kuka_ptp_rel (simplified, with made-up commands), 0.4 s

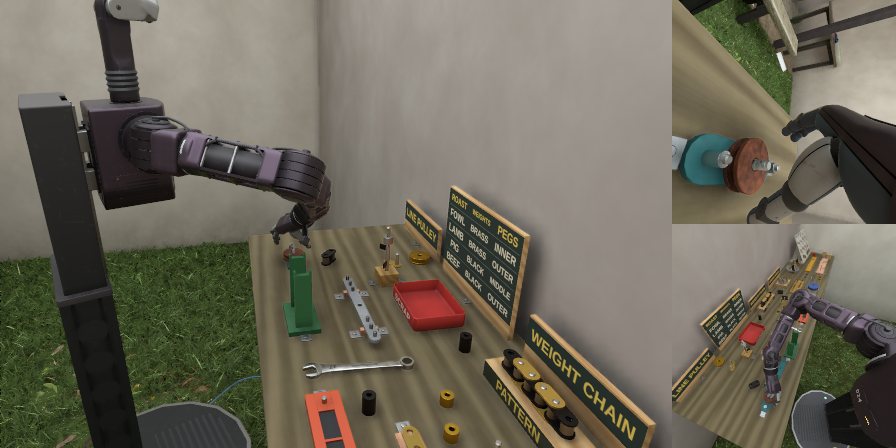R joints 83 53 -118 109 -48 28 58, 411 -80 58, 41 35 -84, -62 79 3, 81, tips 12 -8 104, 19 85 105, 5 88 105, -8 33 56, -18 32 50. Torso joints 724. Base. Camera -120 -1154 593, 49 79 -37, 85 -53 0

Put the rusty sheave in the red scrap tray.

PTP_REL {A1 -5.41, A2 -1.34, A3 1.96, A4 -3.85, A5 1.24, A6 -0.42, A7 -4.65}
GRIP(72.9)
SET_thumb({thumb_x 0.1, thumb_y 1.1, thumb_z 0.6})
SET_middle({middle_x -0.1, middle_y -2.7, middle_z 0.0})
